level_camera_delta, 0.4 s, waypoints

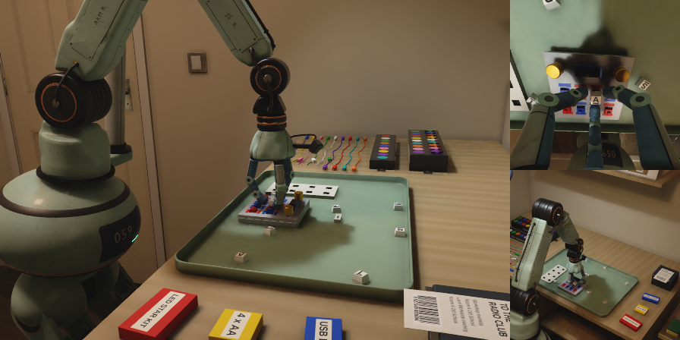R 28 306 863, 0 100 0, -71 0 -71, 26, tips 0 -21 146, 19 11 146, -18 10 146. Base. Camera 352, -1 27 96, 100 4 0

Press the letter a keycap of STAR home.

R500487499500501500499t500502500i497499500m502499500 B500500500
